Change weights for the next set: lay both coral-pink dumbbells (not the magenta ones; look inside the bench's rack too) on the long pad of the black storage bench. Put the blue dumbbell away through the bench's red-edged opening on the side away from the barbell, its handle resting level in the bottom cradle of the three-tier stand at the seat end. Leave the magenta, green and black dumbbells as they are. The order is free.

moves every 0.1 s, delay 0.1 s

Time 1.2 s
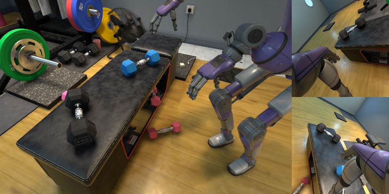C541 R524584466500600500406500465096t515488623i521606624m504606625r487607622e610546512 L554605379500600500594500535096t515512623i521394624m504394625r487393622e645584369

hold
R502507502500501501500t500506501i500494501m500494500r500494500
R506518505501502502500t500511501i500489501m500488500r500488500
R511531508501504503500t500511501i500488501m500488500r500488500
R515541510501506504500t500512500i500488500m500488500r500488500
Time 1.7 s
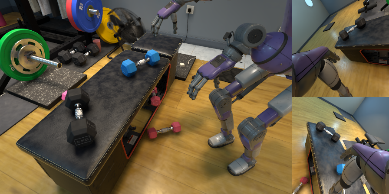C541 R525589467498600501406498467086t515496624i521596626m504598625r488598622e613548510 L554605379500600500594500535096t515512623i521394624m504394625r487393622e645584369

R517546511502506504500t500512500i500489500m500488500r500488500
R518549512502507504500t500512500i500489500m500488500r500488500
R517548512502507505500t500512500i500489500m500488500r500488500
R517549513502506505500t500501500i500499500m500499500r500495500
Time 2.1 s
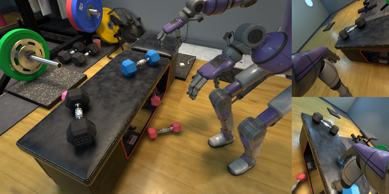C541 R532609472493600503403494476057t515510624i521582626m504583625r488583622e628554501 L554605379500600500594500535096t515512623i521394624m504394625r487393622e645584369

R518550513502506505500t501510499i500495499m500498499r500495500
R518549512502507504500t500501500i500497500m500497500
R518550512502507504500t500504500i500495500r500497500
R517549512502507505500t499501500m500496500
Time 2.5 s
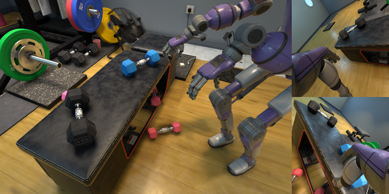C541 R539630478486599507402488485045t515517624i521577625m504578625r488576622e638559489 L554605379500600500594500535096t515512623i521394624m504394625r487393622e645584369

R517548512502507505500t500511498i500494499
R516544511502506504500t501522496i500488498m500495499
R513536509502505503500t500502500i500498500m500499500
R509526507501504502500t500491502i500505501
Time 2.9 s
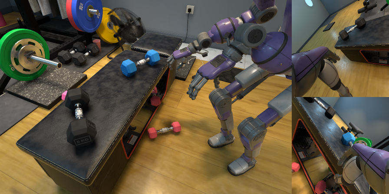C541 R546650483481598511402481493024t516531622i521567624m504574625r488576622e640565479 L554605379500600500594500535096t515512623i521394624m504394625r487393622e645584369

R505516504
hold
Rt500498500
hold
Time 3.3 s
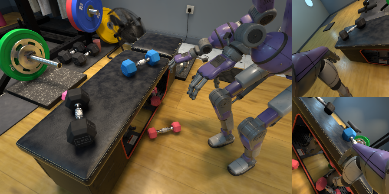C541 R548655484480597512402480496040t515519625i521574625m504574625r488576622e639567476 L554605379500600500594500535096t515512623i521394624m504394625r487393622e645584369

R500500500
R501502500 L500502500e499502496
R501506500e500506498 L500506500e495508487
R501511500e500511498 L500512500e492515481
R500517501501500500500e499515499 L500517500e491521479
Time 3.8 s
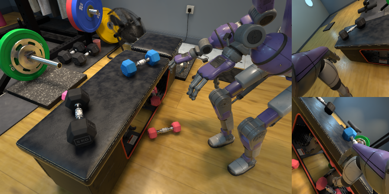C541 R548656484480597512402480496041t515519624i521575625m504574625r488576622e639568476 L554606379500600500594500535096t515512623i521394624m504394625r487393622e644586366

R500522501e498519499 L500522500e491524479
R500526500e496521499 L500526500500500499500e492524480
R501527500e495521499 L500527500e496522486
R500522500e497519500 L500523500e498521494
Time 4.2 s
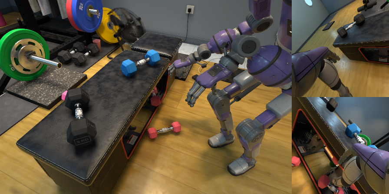C541 R548664485480597513402480496041t515519624i521575625m504574625r488576622e638576475 L554614379500600500594500535096t515512623i521394624m504394625r487393622e641595358

R500520500e499518500 L500521500e500522499
R500520500e499519500 L500520499e500522500
R500521500e498519499 L500521500e500522499
R500521500e498519500 L500521500e499522499
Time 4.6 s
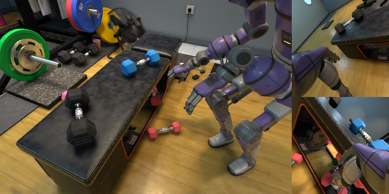C541 R548675485480597513402480496041t515519624i521575625m504574625r488576622e637584475 L554625379501600500594499535096t515512623i521394624m504394625r487393622e640604356

R500521500e498519500 L500521500e499522500
R500520500e498519500 L500520500e499522500
R499520500e498519499 L500520500e499522500
R499521500e498519499 L499521500e499522500
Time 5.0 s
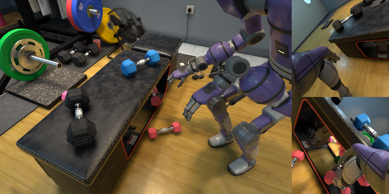C541 R548684485480597513402480496041t515519624i521575625m504574625r488576622e636592475 L554634379501600500594499535096t515512623i521394624m504394625r487393622e640614356

R500519500e498518500 L499519500e499522500
R500519500e498518500 L500519500e499521500
R500520500e498518500 L500519500e500522500
R499521499e497519500 L500520500e500521499
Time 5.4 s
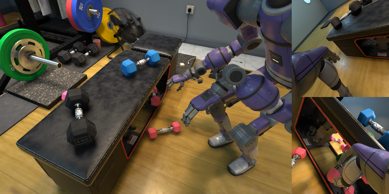C541 R548693485480597513402480496041t515519624i521575625m504574625r488576622e635600475 L554642379501600500594499535096t515512623i521394624m504394625r487393622e639623356

R499519499e498517500 L500519500e500521499
R499518500e498517500 L500519500e500520499
R500517500e499516500 L500517500e500520500
R500514500e500514500 L500513500500500501500e499519500
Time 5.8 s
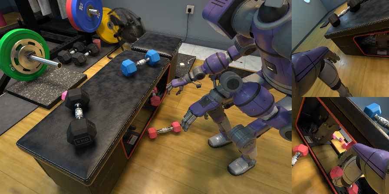C541 R548701484480597513402480496041t515519624i521575625m504574625r488576622e634607474 L554651379501600500594500535096t515512623i521394624m504394625r487393622e639632356

R500508500500500501500e500509500 L500508500e499512500
hold
R500501500
hold
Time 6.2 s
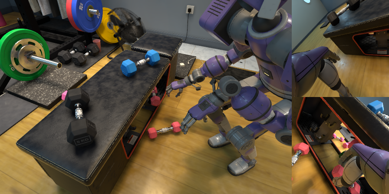C541 R548705484479597513402480496041t515519624i521575625m504574625r488576622e634611474 L554654379500600500594500535096t515512623i521394624m504394625r487393622e639637356

hold
hold
L497500489
L493500476
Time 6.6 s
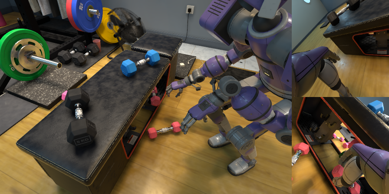C541 R548705484479597513402479496041t515519624i521575625m504574625r488576622e634611474 L554654378500600500594500535096t515512623i521394624m504394625r487393622e639637356

L489501464e491503472
L487501456e490502463
L487500451e492500463
L487500450e495498466
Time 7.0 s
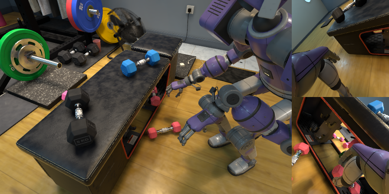C541 R548705484479597513402479496041t515519624i521575625m504574625r488576622e634611474 L550655365500600500594500535096t515512623i521394624m504394625r487393622e636638345

L489501449e497495467
L491500448e500493467
L494500449e504491467
L497501448
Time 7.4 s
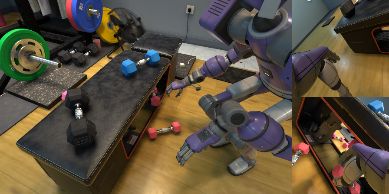C541 R548705484479597513402479496041t515519624i521575625m504574625r488576622e634611474 L545655340500600500594500535096t515512623i521394624m504394625r487393622e635636331

L499501452
L499500455
L500500466
L500500476
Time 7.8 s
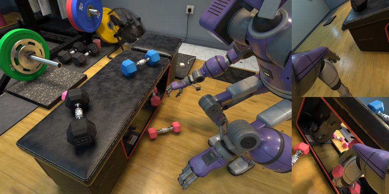C541 R548705484479597513402479496041t515519624i521575625m504574625r488576622e634611474 L544655323500600500594500535096t515512623i521394624m504394625r487393622e637631318

L500500488
hold
hold
hold
hold
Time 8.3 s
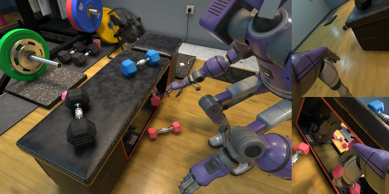C541 R548705484479597513402479496041t515519624i521575625m504574625r488576622e634611474 L544655316500600500594500535096t515512623i521394624m504394625r487393622e639629315

hold
L500501501
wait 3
R500502500 L500503500
R500509500e498507500 L500509500e500510504
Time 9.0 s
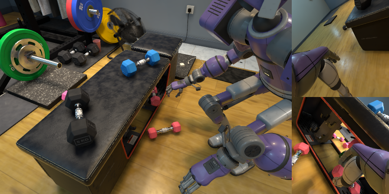C541 R548705484479597513402479496041t515519624i521575625m504574625r488576622e634611474 L544655316500600500594500535096t515512623i521394624m504394625r487393622e639629315

R500516500e497514500 L500517500e499519508
R499521500e496517499 L500521500e500522509
R500521500e495517499 L500520499e501519509
R500518500e496514499 L500517500e501516509
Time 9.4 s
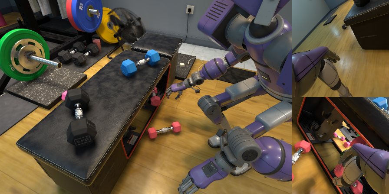C541 R548710484479597513402480496041t515519624i521575625m504574625r488576622e633616474 L544660316500600500594500535096t515512623i521394624m504394625r487393622e639635318

R500511500e497509499 L500511500e501510508
Le501504505
hold
hold
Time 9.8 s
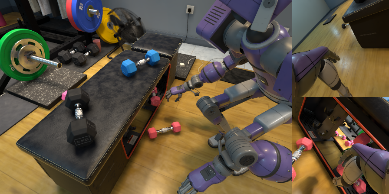C541 R548716484479597513402479496041t515519624i521575625m504574625r488576622e632620474 L544666316500600500594500535096t515512623i521394624m504394625r487393622e639640321

hold
R492502510
R483503520502500499500
R474505530503500499500
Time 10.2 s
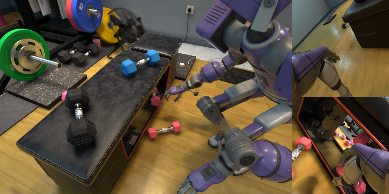C541 R546717487479597513402479496041t515519624i521575625m504574625r488576622e630621475 L544666316500600500594500535096t515512623i521394624m504394625r487393622e639640321

R471506534504500499500
R470507534503500499500
R471507533502500498500
R472508532502500498500
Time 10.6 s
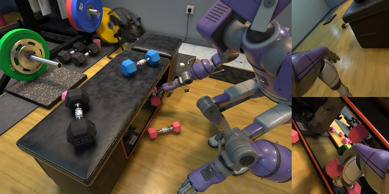C541 R534719501481597517402481495041t515519624i521575625m504574625r488576622e618623484 L544666316500600500594500535096t515512623i521394624m504394625r487393622e639640321

R473510529502499498500
R475514523
R479518517501500498500
R485522511502501498500
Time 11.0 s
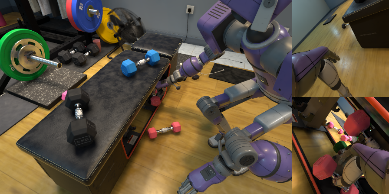C541 R524723511483597519402484493041t515519624i521575625m504575625r488576622e601624492 L544666316500600500594500535096t515512623i521394624m504394625r487393622e639640321

R491522508502501498500
R495521505501500498500
R497520503501500498500
R498518501
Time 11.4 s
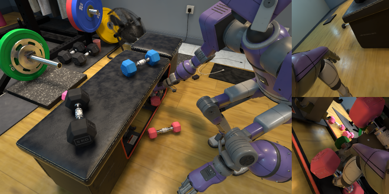C541 R519734516486597521401487494041t515519624i521575625m504575625r488576622e588629490 L544666316500600500594500535096t515512623i521394624m504394625r487393622e639640321

R498515500501500500500
R498513501501499501500
R498511501501498501500
R499506501501499501500
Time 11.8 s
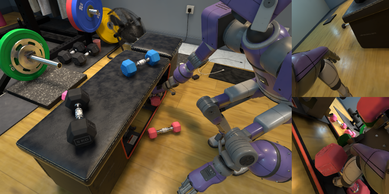C541 R518740516485596522401486493041t515519624i521575625m504575625r488576622e578633484 L544666316500600500594500535096t515512623i521394624m504394625r487393622e639640321

hold
hold
hold
Rt500505500i500495500m500496500r500495500
hold
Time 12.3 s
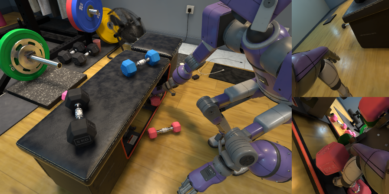C541 R518741516484596523401486492041t515519624i521575625m504575625r488576622e573635480 L544666316500600500594500535096t515512623i521394624m504394625r487393622e639640321

Rt500505500i500495500m500496500r500495500
Rt500505500i500494500m500496500r500495500
Ri500495500m500496500r500495500
Rt500504500i500494500m500496500r500495500
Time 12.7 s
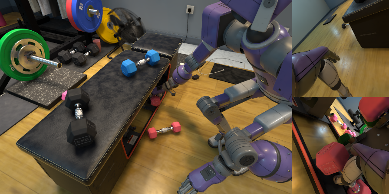C541 R518741516484596523401486492029t515525624i521568626m504570625r488569622e573635480 L544666316500600500594500535096t515512623i521394624m504394625r487393622e639640321

Rt500505500i500494500m500496500r500499500
R500500500i500494500m500496500
Rt500505500i500494500m500495500
Rt500505500i500493500m500501500
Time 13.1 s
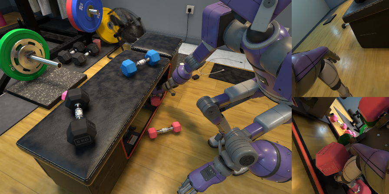C541 R518741516484596523401486492018t515530625i521562626m504565625r488567622e573635480 L544666316500600500594500535096t515512623i521394624m504394625r487393622e639640321

Rt499500500i500493500
Ri500491499
Rt500508497i500493497m500497499r500498499
Rt502523492i499488495m500493498r500497499
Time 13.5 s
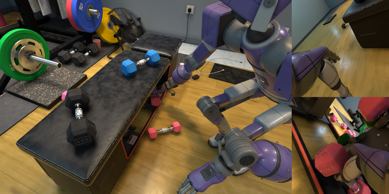C541 R518741516484596523401486493016t515530625i521557627m504566625r488567622e573635481 L544666316500600500594500535096t515512623i521394624m504394625r487393622e639640321

Rt504534485i499484492m500490496r500495499
Rt504535484i499483492m500489496r500494498
R502496499
R505489497t503533485i498485493m501489496r501493498
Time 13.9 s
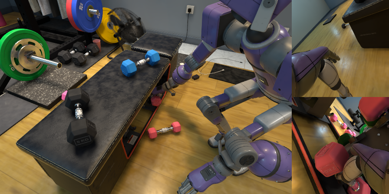C541 R518741516484596523401486492010t516534624i521553625m504565625r487567622e573635480 L544666316500600500594500535096t515512623i521394624m504394625r487393622e639640321

R507483496r501493498
R508478496t504534484i495485493r500495499
R510475495
R514473492r500495499
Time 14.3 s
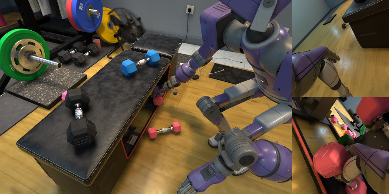C541 R522737514485597521401487493011t519532624i526552624m505565626r488566622e586631487 L544666316500600500594500535096t515512623i521394624m504394625r487393622e639640321

R520465488
R525467485
R530472481
R534480476
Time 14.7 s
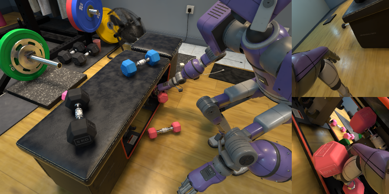C541 R531726509485597521401487493011t521532625i527552625m505565626r487565621e605625489 L544666316500600500594500535096t515512623i521394624m504394625r487393622e639640321

R538481474
R537482475
R530484479
R523487483
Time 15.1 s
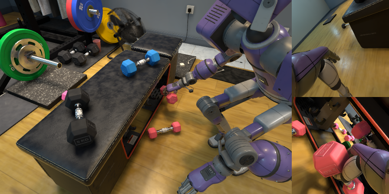C541 R544721501485597521401487492011t521532625i527552625m505565626r487565621e624621482 L544666316500600500594500535096t515512623i521394624m504394625r487393622e639640321

R514491490
hold
hold
R500495499
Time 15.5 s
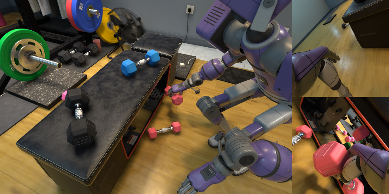C541 R553719495485597521401486492011t521532625i527552625m505565626r487565621e630619477 L544666316500600500594500535096t515512623i521394624m504394625r487393622e639640321

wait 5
Re502505490
Re502506489
Re503506488
Re503507487
R499491498503501500500
R496482493503503498500e508498493
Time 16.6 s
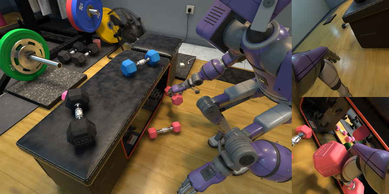C541 R552719495485597521401486492011t521532625i527552625m505565626r487565621e630619478 L544666316500600500594500535096t515512623i521394624m504394625r487393622e639640321

R491473486505507497500e507492501
R484467478507512495500e503492506
R477463470510517495500e498500502
R476463462511517494500r500496499e493513491
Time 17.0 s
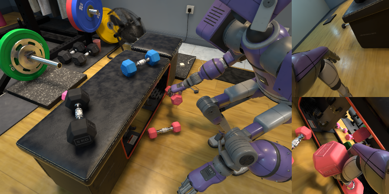C541 R550713490493597525400492500012t522532625i527552625m505565626r488564621e632617478 L544666316500600500594500535096t515512623i521394624m504394625r487393622e639640321

R481468459510515492500e486522486
R480464455511512493500e480527485
R482461455512510494500e474529485
R485460455512507495500e470528487
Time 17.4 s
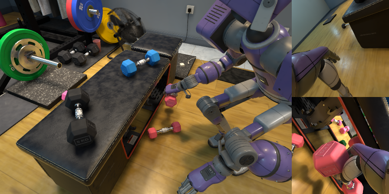C541 R542700474508593536403500522012t522532625i527552625m505565626r487564621e627624474 L544666316500600500594500535096t515512623i521394624m504394625r487393622e639640321

R486459456512505496500e469528483
R487457457512502497500e466527483
R488456457512500498500e465526480
R488456460511498498500e467524473
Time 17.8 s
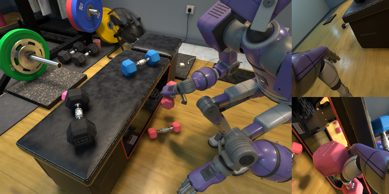C541 R536685457516586548405501531012t523532625i527552625m505565626r487564621e615635468 L544666316500600500594500535096t515512623i521394624m504394625r487393622e639640321

R486456460511497498500e470523463
R483456461510496498500e469521459
R480457463509495498500
R476457466508494498500
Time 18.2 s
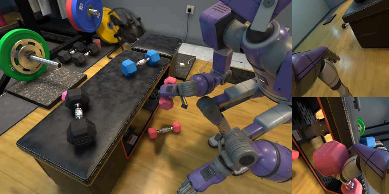C541 R532670443515580558404498528012t523532625i528553625m505565626r487563621e602644455 L544666316500600500594500535096t515512623i521394624m504394625r487393622e639640321

R470459469507493498500
R463461474505492498500i492484492r501496499
R459466479502492497500
R454470483500492496500e449498478
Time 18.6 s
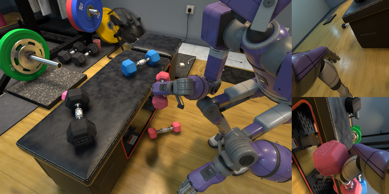C541 R521654430512575565402498520012t524532625i528553625m505565626r487562621e585648440 L544666316500600500594500535096t515512623i521394624m504394625r487393622e639640321

R451474486499491496500e449494483
R447478490498491496500
R447482493498492495500 L501500500
R445485495497492494500
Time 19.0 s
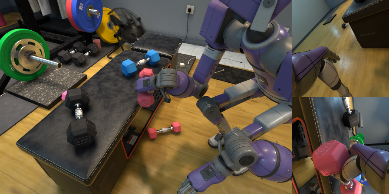C541 R498644424508576564400505506012t525532625i528553625m505565626r488562621e565645432 L544666316500600500594500535096t515512623i521394624m504394625r487393622e639640321

R445489496496492494500e456482497
R443493497496492495500e458480500
R446498498496493495500e464480499
R456506498496494496500
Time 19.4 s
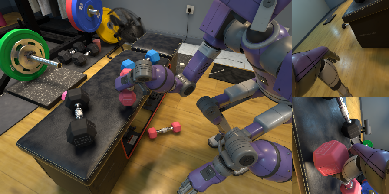C541 R475641422509579560401515495012t525532625i528553625m505565626r488562621e546638428 L544666316500600500594500535096t515512623i521394624m504394625r487393622e639640321

R467511499498495497500
R481512499
R492509499501499501500
R499507499
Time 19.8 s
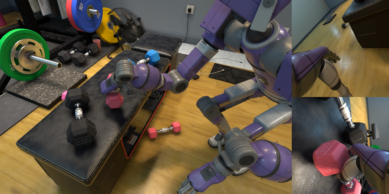C541 R461647422511582557403521488012t525532624i528554625m505566626r488562621e539633428 L544666316500600500594500535096t515512623i521394624m504394625r487393622e639640321

R500506499
R501504500
hold
hold
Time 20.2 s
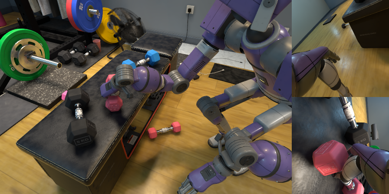C541 R460651421509581558403520487012t524532624i527553625m505565625r488562621e540634428 L544666316500600500594500535096t515512623i521394624m504394625r487393622e639640321

R501503502t497524491i493489495m500493498r500498500
Rt499506498i498498499m500498499r500499500
R500501503t500499500i501500500m500501500r500501500
Rt500499500i502501500m500501500r500501500
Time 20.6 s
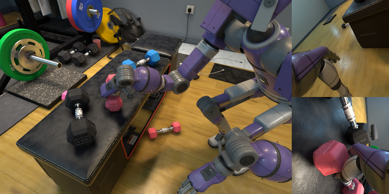C541 R460651421508581558403519487014t524531624i526554625m504566625r487562621e540634428 L545666316500600500594500535096t515512623i521394624m504394625r487393622e639640321

R501500502t499499500i502501500m500502500r500502500
R502500501t499499500i501502500m500503500r500503500
R501498501t495494500i501511500m500507500r500508500
R501496501t491488500i497519500m500511500r500512501
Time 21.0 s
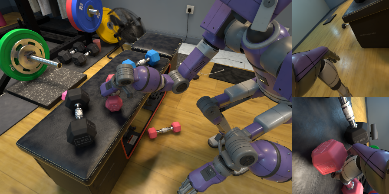C541 R460650422509581558403520488019t525529625i529557625m504569626r487565621e540634428 L545666316500600500594500535096t515512623i521394624m504394625r487393622e639640321

R500493501t489482499i495522499m500514500r500516501
R500488501t492487499i494514500m500509500r500511500
R500477503t498495500i496505500m500503500r500504500
R501468506499501501500t501501500i497500500m500498499r500499500
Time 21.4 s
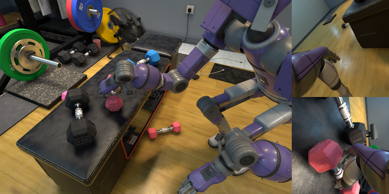C541 R460646423509581558403520488054t514512624i523580625m504582626r487581621e539633428 L545666316500600500594500535096t515512623i521394624m504394625r487393622e639640321

R508469518498506504500m500497500
R516476531496512506500i499500500
R521483540495515508500t500501500
R522489542495516509500
